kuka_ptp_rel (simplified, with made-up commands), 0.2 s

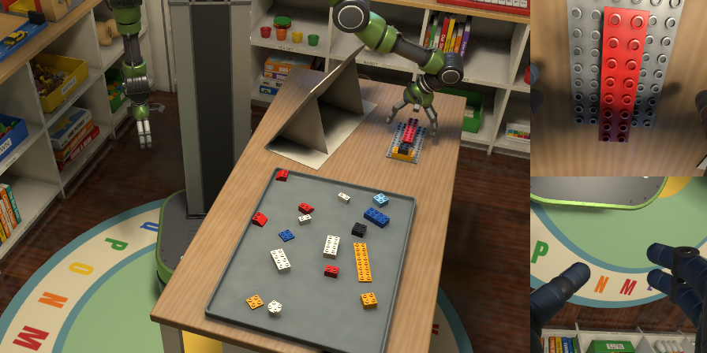R joints -11 -29 30 0 -18 0, -78 -252 627, 38 8 -92, 90 19 39, 45, tips 0 -32 145, 12 30 147, -12 30 147. L joints 80 22 46 -9 -108 -13, 132 625 831, -1 -2 -100, -40 -92 2, 124, tips 0 72 146, 12 -69 147, -12 -69 147. Torso joints 803. Base. Camera 1704 70 1989, -76 5 -65, 5 100 1

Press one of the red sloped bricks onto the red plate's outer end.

R: GRIP(45.4)
L: PTP_REL {A1 0.00, A2 -0.03, A3 0.06, A4 0.00, A5 -0.02, A6 0.00}
L: GRIP(126.1)
L: SET_thumb({thumb_x 0.0, thumb_y 1.6, thumb_z -0.1})
L: SET_index({index_x 0.0, index_y -3.6, index_z -1.0})
L: SET_middle({middle_x 0.0, middle_y -3.6, middle_z -1.0})
